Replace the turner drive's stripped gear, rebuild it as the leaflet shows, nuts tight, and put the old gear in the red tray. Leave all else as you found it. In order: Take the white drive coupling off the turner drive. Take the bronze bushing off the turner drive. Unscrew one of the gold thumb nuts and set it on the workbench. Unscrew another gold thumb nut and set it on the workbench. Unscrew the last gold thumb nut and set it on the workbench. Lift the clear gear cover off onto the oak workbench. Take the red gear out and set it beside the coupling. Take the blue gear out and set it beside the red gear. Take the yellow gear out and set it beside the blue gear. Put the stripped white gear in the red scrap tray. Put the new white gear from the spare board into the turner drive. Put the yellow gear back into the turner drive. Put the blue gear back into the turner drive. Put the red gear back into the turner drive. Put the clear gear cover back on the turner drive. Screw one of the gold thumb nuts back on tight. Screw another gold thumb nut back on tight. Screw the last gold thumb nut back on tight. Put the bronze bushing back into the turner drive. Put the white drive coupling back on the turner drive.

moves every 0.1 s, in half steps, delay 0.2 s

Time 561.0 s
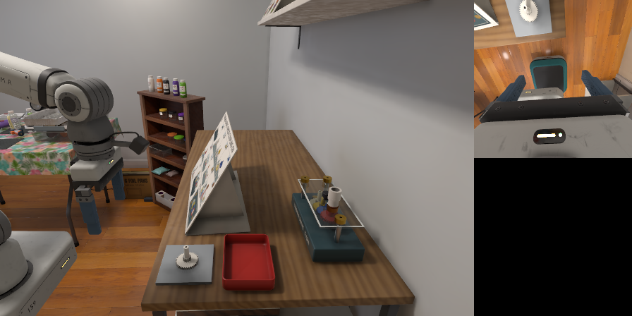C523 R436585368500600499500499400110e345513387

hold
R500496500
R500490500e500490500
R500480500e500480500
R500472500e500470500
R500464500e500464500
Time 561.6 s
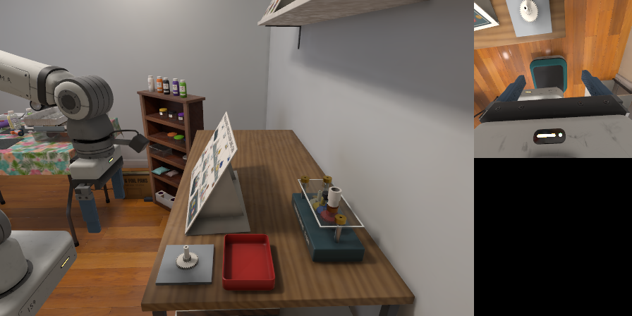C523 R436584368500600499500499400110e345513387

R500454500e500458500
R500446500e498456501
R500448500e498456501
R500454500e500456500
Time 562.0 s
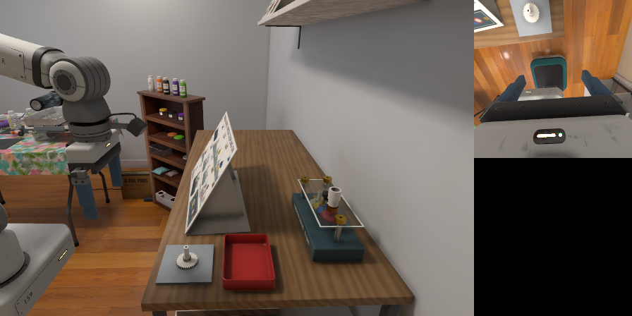C523 R436574368500600499500499400110e345503387

R500456500e500456500
R500456500e500456500
R500458500e500456500
R500458500e500456500
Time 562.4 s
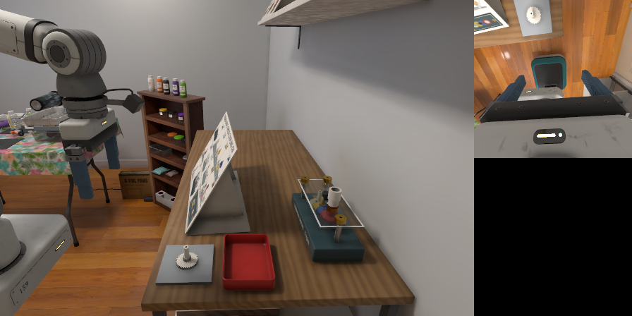C523 R436564368500600499500499400110e345494387

R500456500e500456500
R500456500e500456500
R500456500e500456500
R500456500e500456500
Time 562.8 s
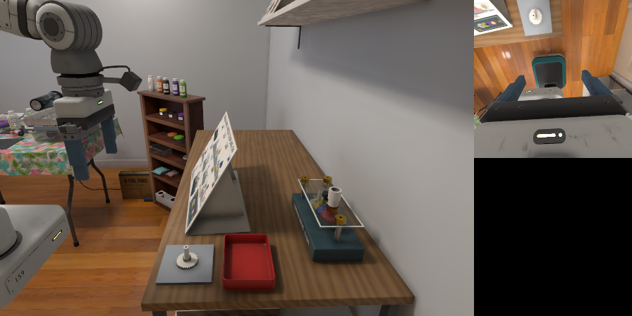C523 R436555368500600499500499400110e345484387

R500456500e500456500
R500456500e500456500
R500456500e500456500
R500456500e500456500
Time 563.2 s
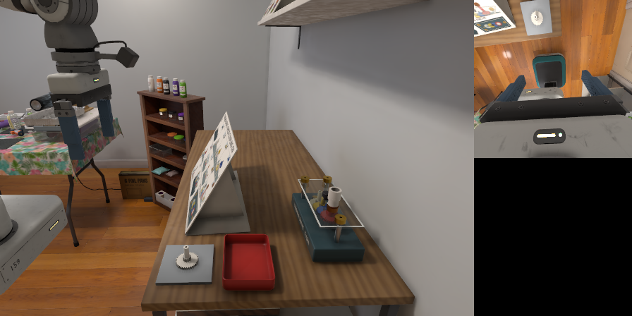C523 R436546368500600499500499400110e345475387

R500458500e500456500
R500456500e500456500
R500454500e500456500
R499456498e500456500
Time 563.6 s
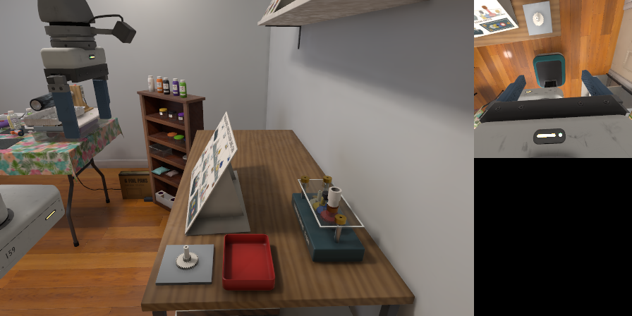C523 R436538368500600499500499400110e345468387

R497458499e500456500
R500456500e500456500
R501458502e500456500
R500466500e502456499
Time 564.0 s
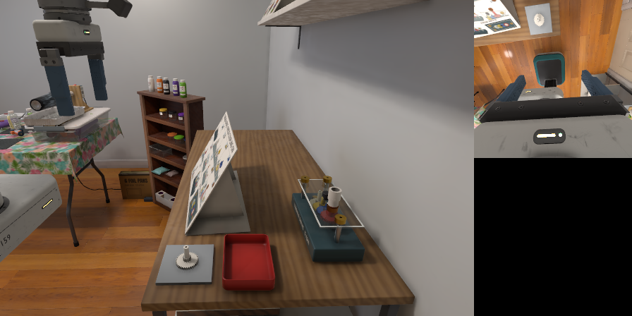C523 R436528368500600499500499400110e345459387

R500476500e502464499
R500484500e500478500
hold
hold
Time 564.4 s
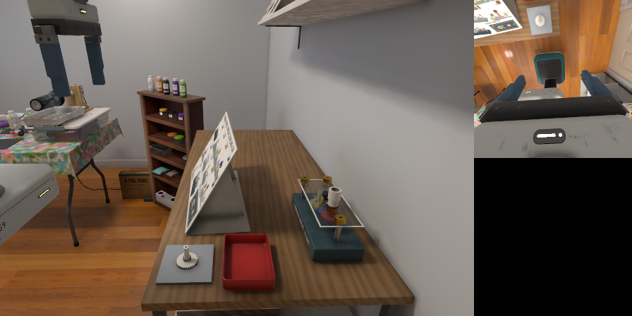C523 R436522368500600499500499400110e345450387

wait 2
B500500502
B500500509
B500500523
B500500542
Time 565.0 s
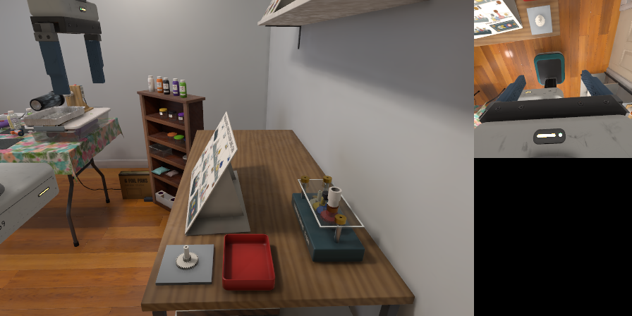C523 R436521368500600499501499400110e345449387

B500500560
R499500503 B500500575
B500501588
R501500502 B501501598
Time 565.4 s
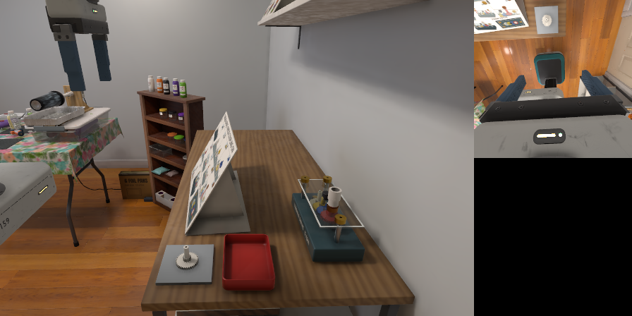C523 R437521377500600499509499400110e345449388

B502502605
R502500503 B502502607
B500501605
B502504596
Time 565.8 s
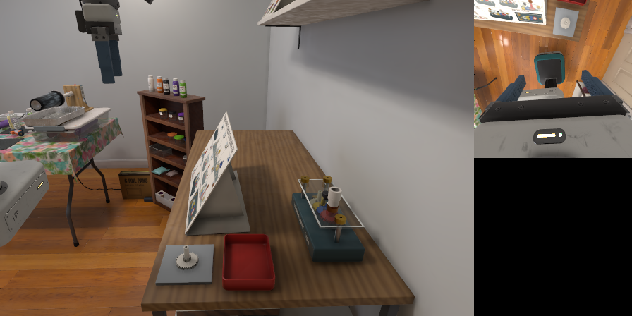C523 R437522403500600499531499405110e344449392

B503507583
B499503564
R498498489 B497503546
R496496489 B499506527
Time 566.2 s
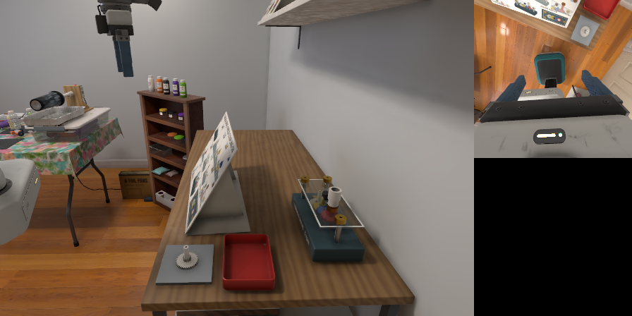C523 R433522425500600499548499412110e344449396

R502502508 B503506516
B511506510
R502498492 B522506505
B532505496
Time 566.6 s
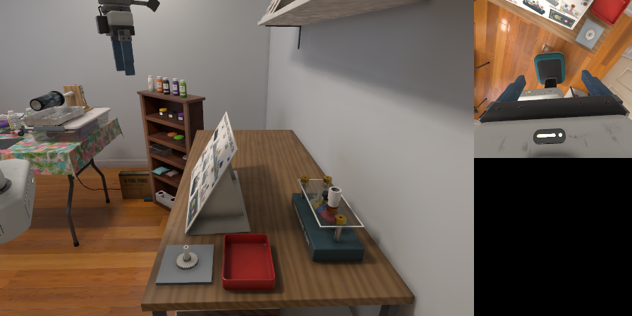C523 R432521429501600500553499415110e345449398

B540503487
B545503485
B548502486
B549502486
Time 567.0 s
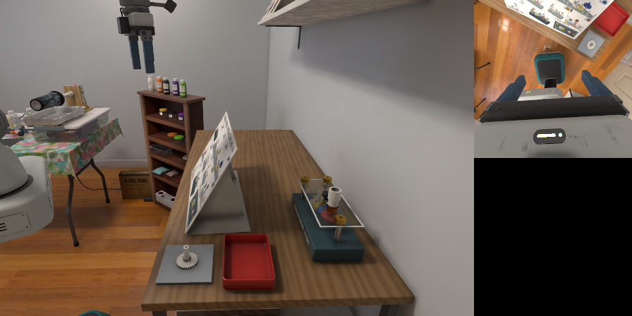C523 R442521439501600500555499416110e353449405

B547501486
B543501486
B537500486
B530500486
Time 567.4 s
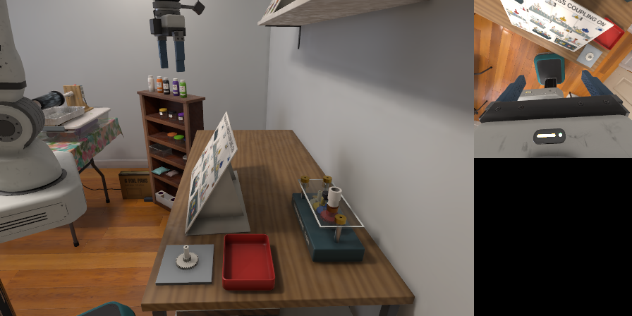C523 R460522451501600500555499416110e373449418

B521500486
hold
hold
hold
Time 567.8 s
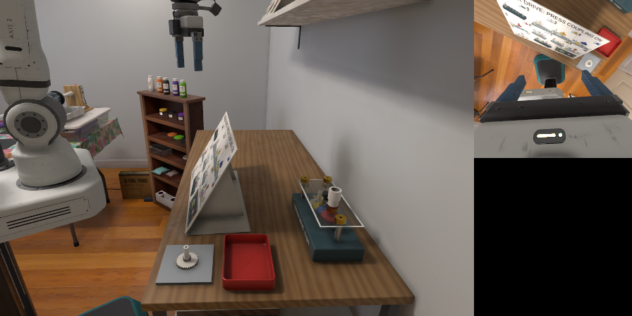C523 R468522455500600499554499416110e380449422

R499500498
hold
hold
hold
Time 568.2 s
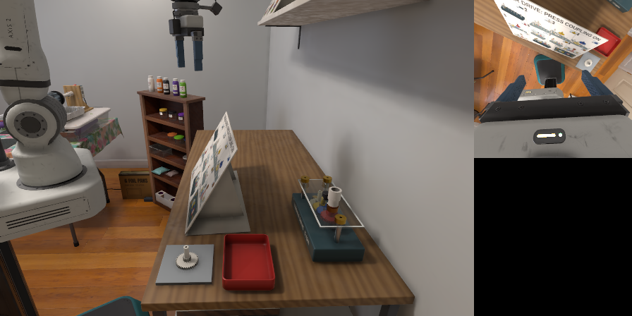C523 R468521454501600500553499415110e380449422

B500500500
B502500493
B505500481
B508500463
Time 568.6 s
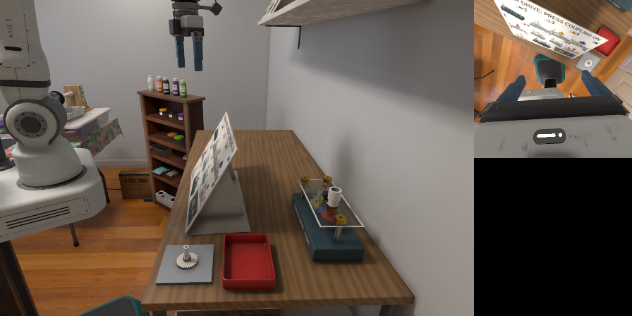C523 R468521454501600500553499415110e381449423

R502500499 B511499445
B514499427
R502500496 B517498412
B518498399
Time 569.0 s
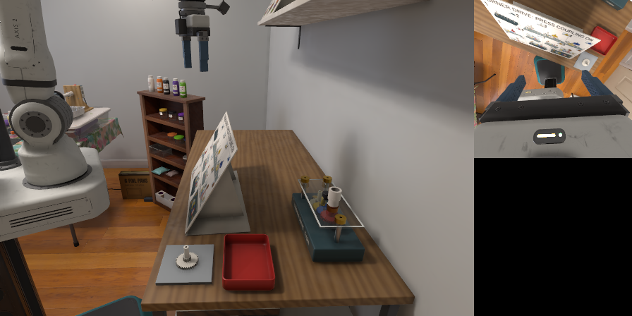C523 R475521447501600500545499411110e385449423

B519497393
B519496391
B519494393
B516495403
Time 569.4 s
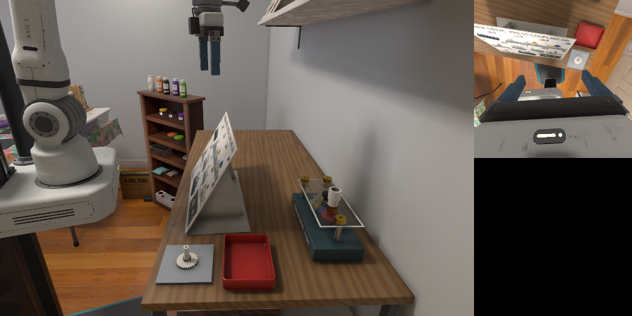C523 R486521426501600499526499403110e394449422

B513495414
B510492436
B506490458
R500502500 B502490475
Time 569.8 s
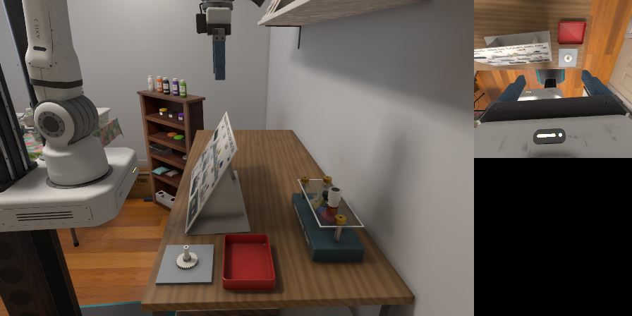C523 R491521408501600499508499400110e399449421

R494498506
R500500504
R503500501
hold
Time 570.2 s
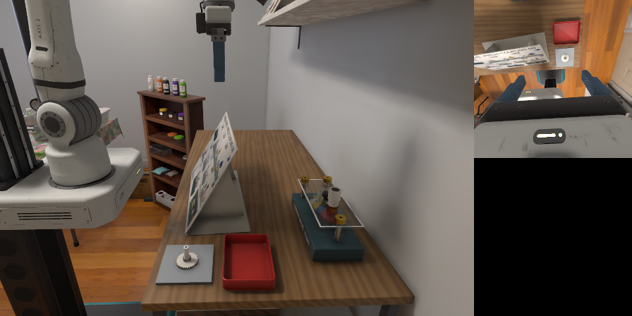C523 R492521404500600499504499400110e401449420

hold
hold
hold
hold
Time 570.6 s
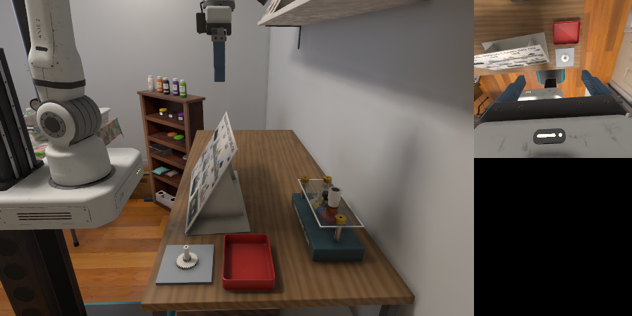C523 R492521403500600499503499400110e401449420

hold
R506516499500496500460 B500500500
R514536496501492502460
R527562494501488502460
R537580492502484499460
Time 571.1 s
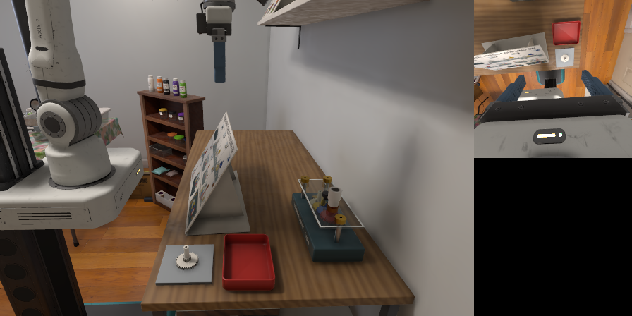C523 R493524403500600499505499400104e403450420

R542592492502482499460
R546594492500484500463
R553590492499490498500
R560586496499496498500
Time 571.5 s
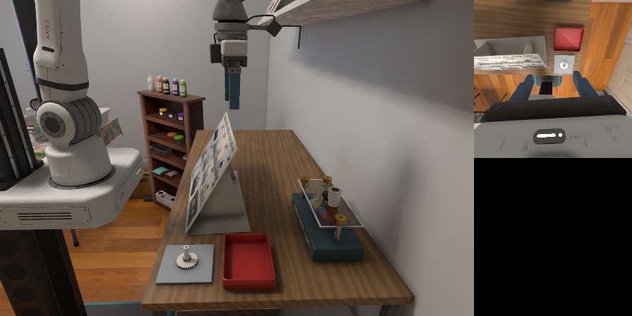C523 R499538402500600501515501401073e412451418

R567580496499502498500
R574576497500506500500
R581570500500510500500
R584564502499512498500
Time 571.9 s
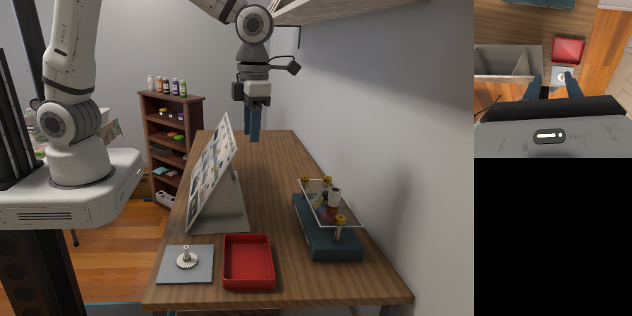C523 R514559401500600500519500402045e435458414

R589558506499512498500
R591552510499510498500
R597546511501508497500
R598540513501508497500
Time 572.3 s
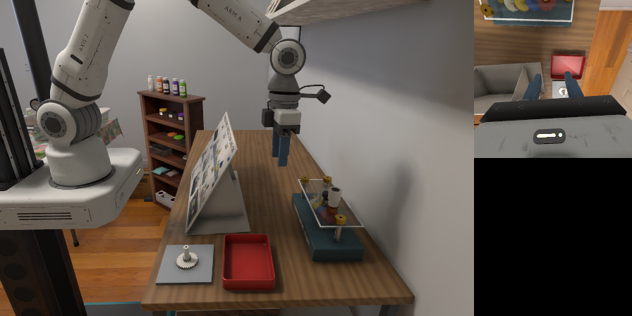C523 R531572401499600500511500401045e454469413

R599536515500506500500
R599532515500506500500
R589528514
R571524512501504497500
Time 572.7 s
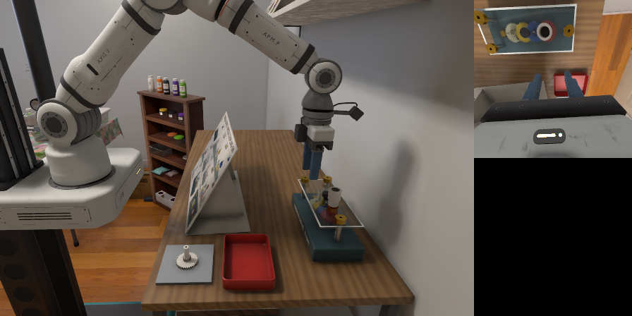C523 R552581404499600500506500400045e470484413

R549516509
R531508505499502498500
R515502503
hold
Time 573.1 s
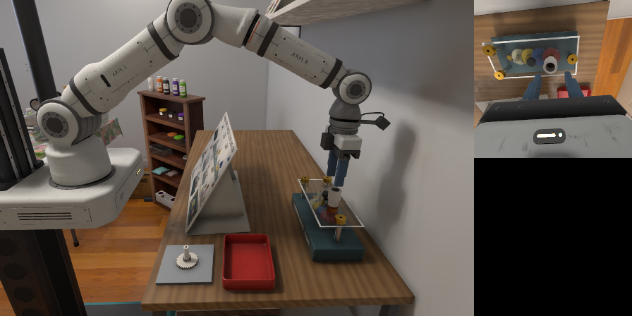C523 R564585406500600500504500400045e477494414

hold
hold
hold
R497514502500502500500
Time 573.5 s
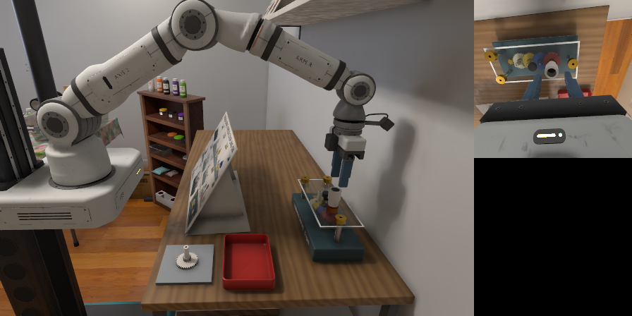C523 R566586406500600500503500400045e479496414

R496530505500504500500
R496544505
R498548501
R497544499
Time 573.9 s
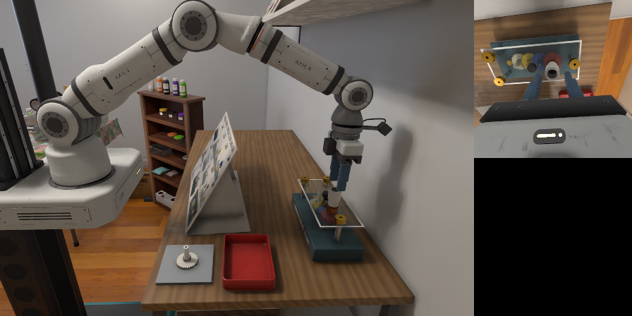C523 R566590407500600500502500400045e479496414

R499530498
R500514500
hold
hold
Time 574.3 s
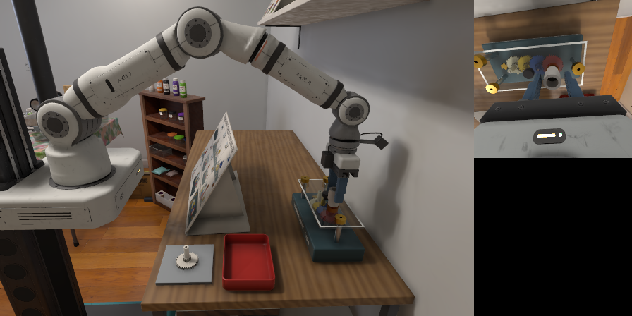C523 R566598407500600500501500400045e481500414

hold
R500500500500500500460
R500500500500500500460
R500500500500500500460
R500498500500500500463
hold
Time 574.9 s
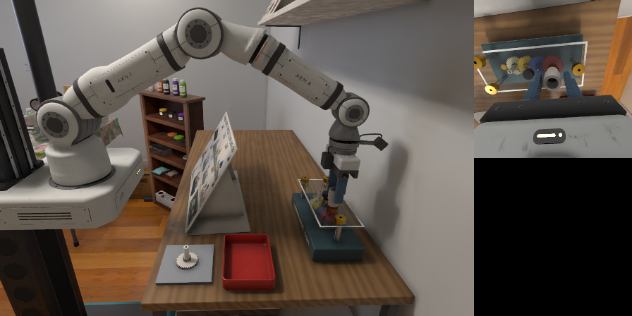C523 R566598407500600500501500400033e481500414

hold
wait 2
R500488500
R500476500
R500466500
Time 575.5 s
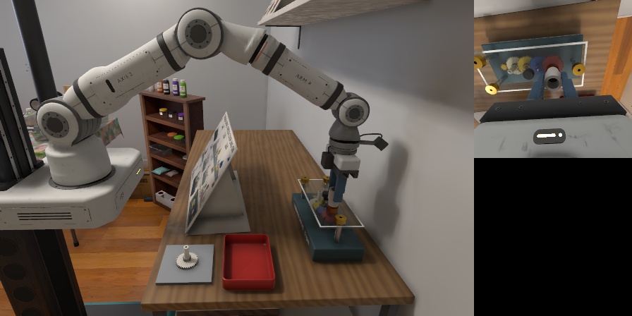C523 R566598407500600500501500400031e481500414

R497466499
R499462498
R494452497
R473464485
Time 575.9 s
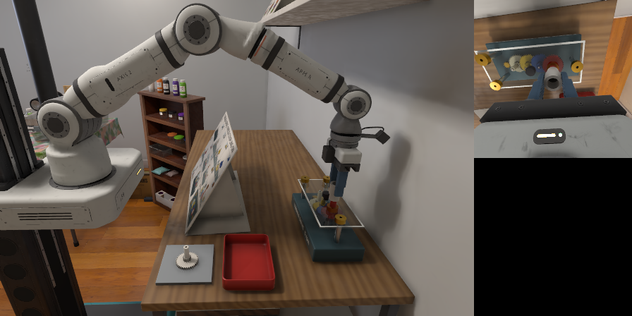C523 R566593407500600500501500400031e480498414

R452484472
R428500458
R412516451
R415544452
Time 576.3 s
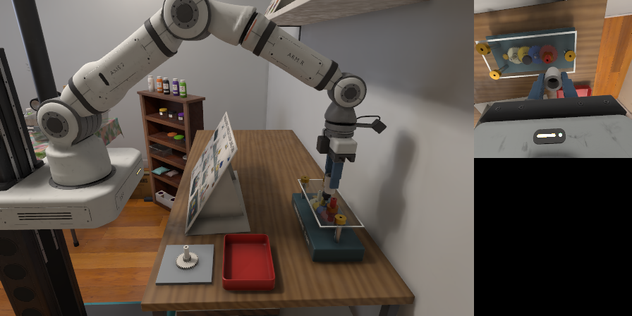C523 R557587402500600500502500400031e473488412

R428570458
R445592469
R460602479
R474606487
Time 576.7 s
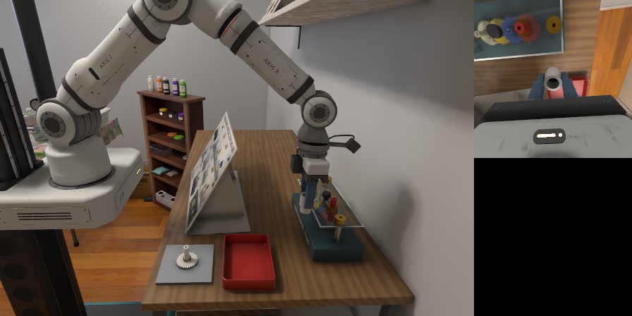C523 R543598394500600500502500400031e468483408

R483604491
R490590494
R496570498
R500544500
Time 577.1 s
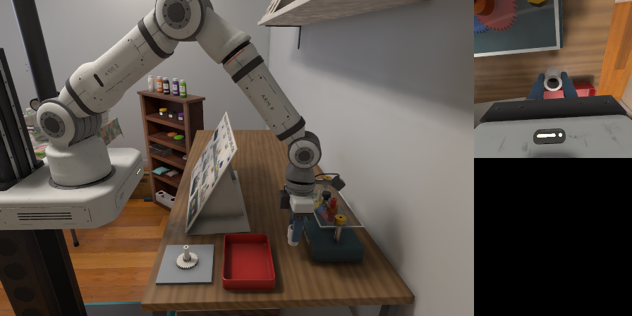C523 R537622391500600500502500400031e476494404

R500526500
R500510500
hold
hold
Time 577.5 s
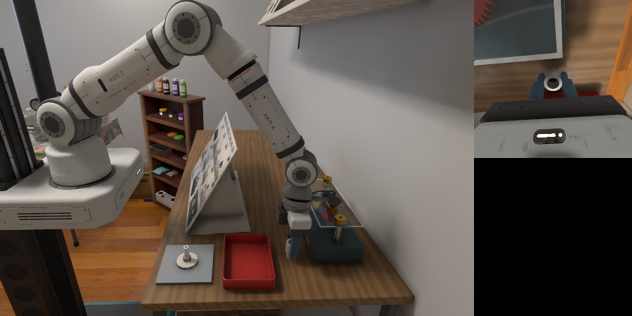C523 R538628391500600500502500400031e478498404

R500500500500500500511
hold
hold
hold
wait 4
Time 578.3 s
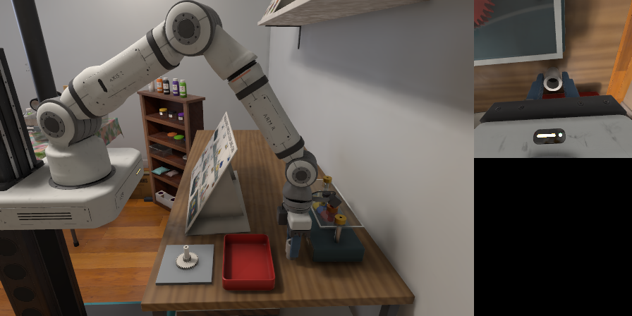C523 R538629391500600500502500400042e479498404

R498500501
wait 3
R500480500
R500458500
R502428499
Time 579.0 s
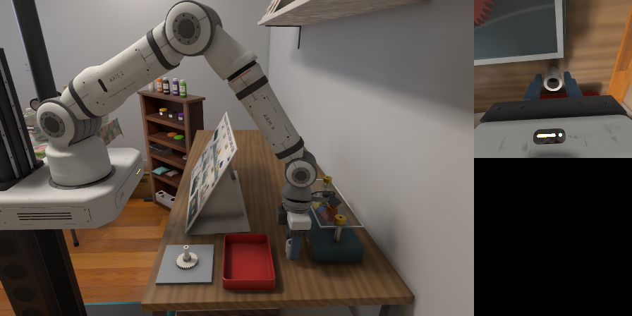C523 R537629391500600500502500400042e479498404

R505408501
R519400510
R535404521
R557422534
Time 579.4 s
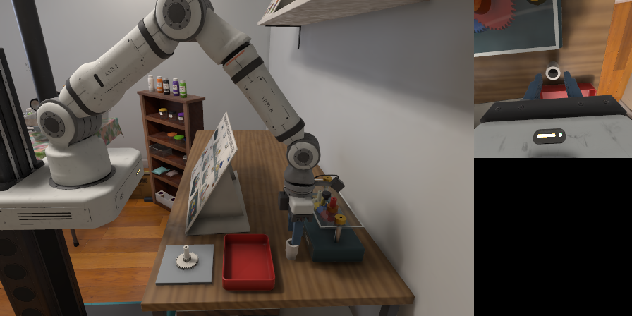C523 R538615391500600500502500400042e473490405

R573442543
R583466549
R583484549
R572496542
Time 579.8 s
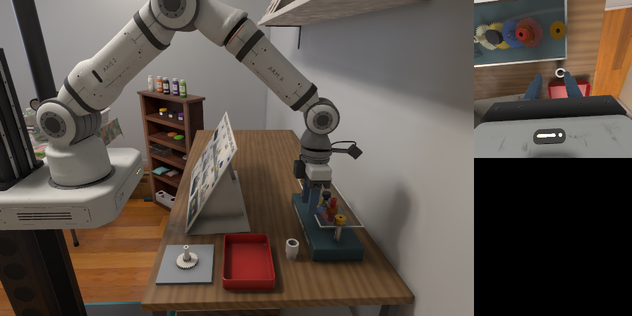C523 R551597399500600500502500400042e474490411

R555502531502500499500
R532506519
R514508508
R505504501
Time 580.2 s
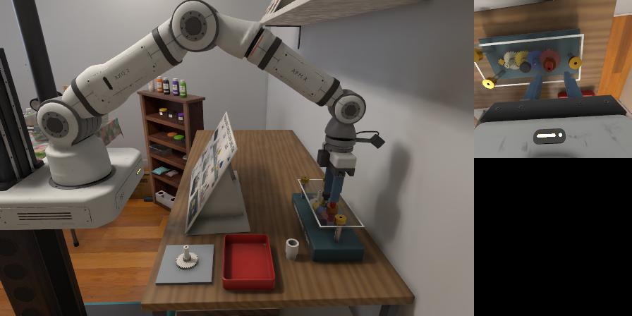C523 R564596406500600500501500400042e480498414

hold
R500500500
hold
R500502500
